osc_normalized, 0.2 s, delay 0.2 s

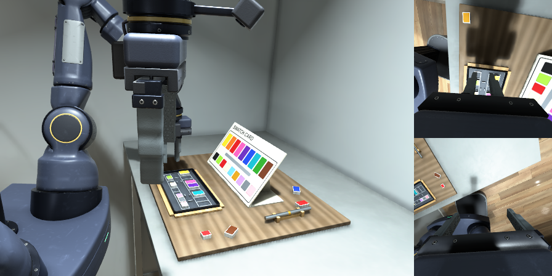R 340 -200 288, 0 0 -100, 0 -100 0, 110. L 295 314 69, 0 -1 -100, 93 38 0, 27. Base. Camera 385 -518 406, 2 95 -31, 100 -1 4

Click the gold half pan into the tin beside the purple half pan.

[-0.003, 0.002, 0.001, 0.000, 0.000, 0.000, -1.00, -0.183, 0.200, -0.008, 0.001, 0.001, 0.021, 0.51, 0.000, 0.000, 0.000]
